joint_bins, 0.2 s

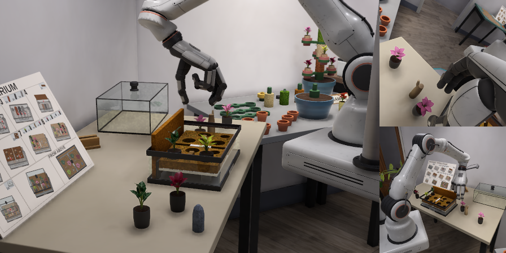R joints -27 33 84 -55 120 121, 535 158 148, 2 -2 -100, -67 -74 0, 62, tips 21 25 177, 33 108 178, 9 108 177, -14 57 94, -30 55 84. Torso joints 473. Base. Camera -567 1185 526, 71 -64 -30, -67 -74 0

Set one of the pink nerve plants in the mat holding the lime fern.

136 138 122 138 127 136 116 128 128 128 128 128 128 128 128 128 128 128 128 128 128 128 128 128 128 128
